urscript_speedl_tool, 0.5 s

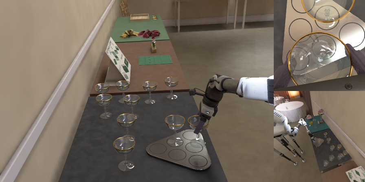R 233 683 1057, -36 93 8, 22 0 98, 93. Base. Camera 826, -2 43 90, 100 6 0

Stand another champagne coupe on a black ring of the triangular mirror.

speedl(in_tool([0.006, 0.010, 0.055, 0.00, 0.00, 0.00]), a=5)
rq_move(58)
set_base([0.000, 0.000, 0.000])
